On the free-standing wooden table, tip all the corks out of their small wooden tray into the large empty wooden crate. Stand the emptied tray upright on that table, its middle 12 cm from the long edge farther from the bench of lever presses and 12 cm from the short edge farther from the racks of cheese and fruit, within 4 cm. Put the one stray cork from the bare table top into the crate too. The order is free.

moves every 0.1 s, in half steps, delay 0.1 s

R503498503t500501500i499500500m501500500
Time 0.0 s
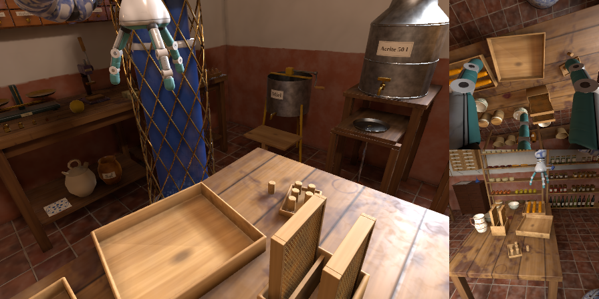C528 R467527384500600500600500502142t500418647i571541647m429541647e416462425

R511508503499502499500t500512500i490494500m510494500
R521520501497504497500
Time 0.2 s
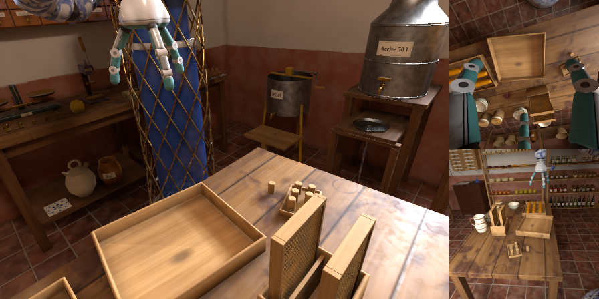C528 R467527384500600500600500502142t500418647i571541647m429541647e416462424

R533534501497506494500t500510499i491495499m509495499
R542544499497506494500t500507499i491495499m509495499
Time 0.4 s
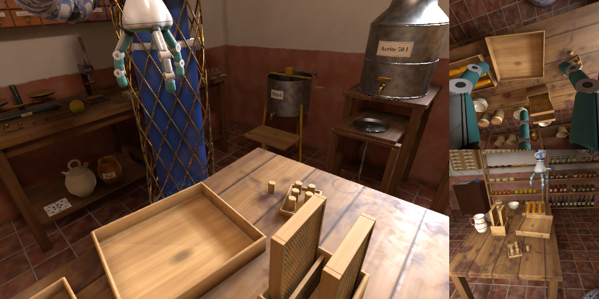C528 R469529383501600499600499501125t500429647i561535647m439535647e417463425

R547550500496508493500t500506500i490495500m510495500
R554556499494508492500t500505500i490494500m510494500
